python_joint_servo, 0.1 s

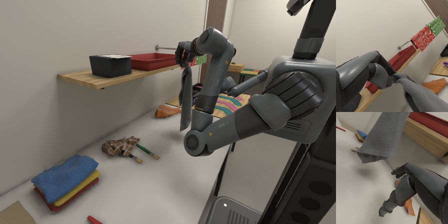R joints -16 89 -21 142 13 -20 55, 441 -184 930, 27 19 -94, 77 54 33, 96, tips 17 -13 122, 29 106 123, 6 107 124, -18 107 121. L joints 39 14 -21 143 18 -94 25, 485 17 1223, 51 -33 -80, -67 43 -61, 0, tips 15 -36 123, 24 -52 125, 6 -51 125, -13 -47 121. Torso joints 646. Base. Camera 161 689 1317, 46 -77 -43, -85 -52 2
right.servo_j([-0.277, 1.549, -0.361, 2.479, 0.223, -0.357, 0.966])
right.gripper.move(0.096)
right.move_thumb(0.017, -0.013, 0.122)
right.move_index(0.029, 0.106, 0.123)
right.move_middle(0.006, 0.107, 0.124)
right.move_ring(-0.018, 0.107, 0.121)
left.servo_j([0.678, 0.238, -0.358, 2.500, 0.309, -1.642, 0.429])
left.gripper.move(0.000)
left.move_thumb(0.015, -0.036, 0.123)
left.move_index(0.024, -0.052, 0.125)
left.move_middle(0.006, -0.051, 0.125)
left.move_ring(-0.013, -0.047, 0.121)
torso.move(0.646)
base.move(0.000, 0.000, 0.000)

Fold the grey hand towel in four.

right.move_thumb(0.017, -0.013, 0.121)
right.move_index(0.029, 0.106, 0.124)
left.servo_j([0.678, 0.238, -0.357, 2.500, 0.311, -1.642, 0.428])
left.move_thumb(0.022, -0.076, 0.101)
left.move_index(0.022, -0.024, 0.111)
left.move_middle(0.006, -0.037, 0.117)
